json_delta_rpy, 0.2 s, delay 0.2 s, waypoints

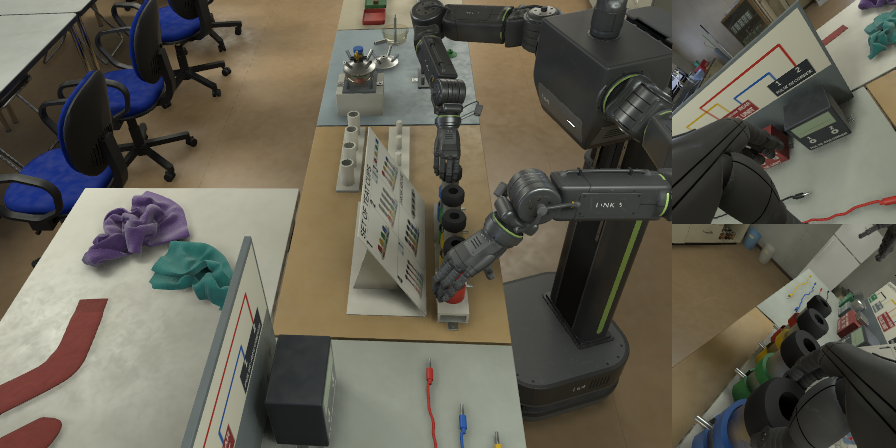R 371 -41 191, 2 3 -100, 34 94 3, 38, tips 17 12 105, 16 64 106, 3 62 104, -11 54 102, -23 54 92. L 561 441 355, 0 0 -100, -100 0 0, 81, tips 13 10 103, 18 -89 104, 3 -90 105, -11 -90 102, -24 -88 86. Base. Camera 894 1071 1140, -14 -73 -67, -96 25 -8

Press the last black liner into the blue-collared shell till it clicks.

{"right": {"position": {"x": -0.1, "y": -2.9, "z": 0.7}, "rotation": {"roll": -1.2, "pitch": 1.1, "yaw": -0.2}, "grip": 0.31, "thumb": {"thumb_x": 0.4, "thumb_y": 43.7, "thumb_z": -17.8}, "index": {"index_x": 0.3, "index_y": -25.6, "index_z": -7.9}, "middle": {"middle_x": 0.7, "middle_y": -14.6, "middle_z": -3.1}, "ring": {"ring_x": 1.5, "ring_y": -4.3, "ring_z": -1.6}, "little": {"little_x": 0.1, "little_y": -0.1, "little_z": 0.0}}, "left": {"position": {"x": 1.8, "y": -0.7, "z": -0.1}, "rotation": {"roll": 0.1, "pitch": 0.0, "yaw": 0.0}}, "base": {"forward": 0.3, "left": 0.1, "turn_left": 0.0}}
